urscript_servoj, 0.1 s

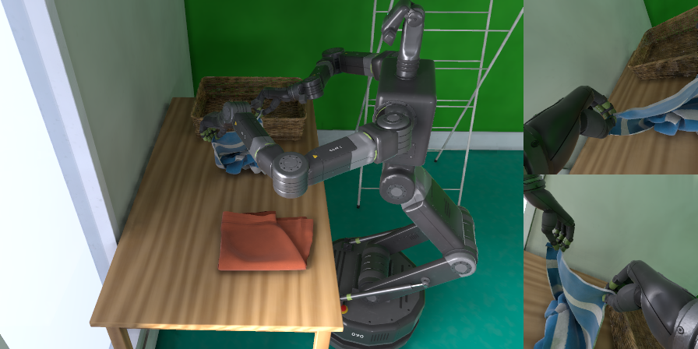R joints 74 39 -82 128 6 -78 91, 505 -53 222, 52 22 -82, 84 3 54, 0, tips 16 38 125, 22 50 126, 4 48 125, -13 47 122, -27 49 110. L joints 84 44 -77 93 69 -50 22, 603 135 217, 16 -14 -98, -84 50 -21, 0, tips 16 -46 121, 20 -62 126, 4 -57 125, -12 -52 122, -28 -54 109. Torso joints 269. Base. Camera 99 1342 1080, 21 -75 -62, -96 -27 0
servoj([1.2925, 0.6841, -1.4380, 2.2294, 0.1071, -1.3555, 1.5811]) # right
rq_move(255) # right
set_thumb([0.016, 0.038, 0.125]) # right
set_index([0.022, 0.050, 0.126]) # right
set_middle([0.004, 0.048, 0.125]) # right
set_ring([-0.013, 0.047, 0.122]) # right
set_little([-0.027, 0.049, 0.110]) # right
servoj([1.4658, 0.7688, -1.3367, 1.6248, 1.2034, -0.8666, 0.3873]) # left
rq_move(255) # left
set_thumb([0.016, -0.046, 0.121]) # left
set_index([0.020, -0.062, 0.126]) # left
set_middle([0.004, -0.057, 0.125]) # left
set_ring([-0.012, -0.052, 0.122]) # left
set_little([-0.028, -0.054, 0.109]) # left
set_torso([0.269])
set_base([0.000, 0.000, 0.0000])

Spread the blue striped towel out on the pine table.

servoj([1.3227, 0.6974, -1.3759, 2.1857, 0.2306, -1.2425, 1.5655]) # right
set_thumb([0.019, 0.073, 0.107]) # right
set_index([0.019, 0.029, 0.115]) # right
set_middle([0.005, 0.040, 0.120]) # right
servoj([1.4793, 0.8436, -1.3090, 1.7045, 1.1712, -0.9027, 0.4888]) # left
set_thumb([0.019, -0.067, 0.110]) # left
set_index([0.020, -0.042, 0.119]) # left
set_middle([0.005, -0.049, 0.121]) # left
set_base([0.000, 0.000, 0.0002])
